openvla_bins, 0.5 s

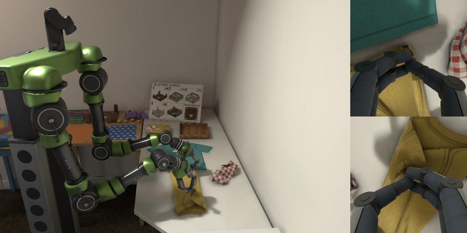R 74 341 1369, 38 85 35, -75 51 -41, 0, tips 0 -2 140, 12 5 144, -12 6 144. L 98 284 1599, 38 84 38, 89 -22 -40, 0, tips 0 5 141, 12 -5 144, -12 -6 144. Base. Camera 914, 0 -92 -38

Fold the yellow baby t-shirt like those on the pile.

115 146 134 131 133 112 0 128 128 128 128 128 128 128 128 128 124 133 130 128 136 112 0 128 128 128 128 128 128 128 128 128 128 128 128
